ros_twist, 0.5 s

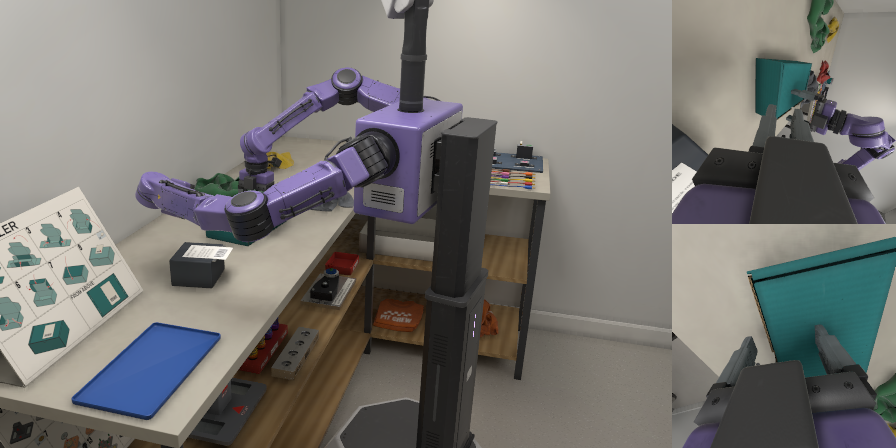R 516 31 84, 2 1 -100, 100 3 2, 84. L 576 236 152, 12 -87 -49, -4 -49 87, 24. Base. Camera -544 1547 768, 43 -82 -37, -88 -47 1

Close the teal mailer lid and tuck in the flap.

right_twist: {linear: {x: 0.000, y: 0.000, z: -0.001}, angular: {x: 0.00, y: 0.00, z: 0.00}}
right_gripper: {position: 0.084}
left_twist: {linear: {x: -0.085, y: 0.103, z: 0.003}, angular: {x: -0.19, y: 0.09, z: 0.63}}
left_gripper: {position: 0.027}
cmd_vel: {linear: {x: 0.000, y: 0.000}, angular: {z: 0.000}}
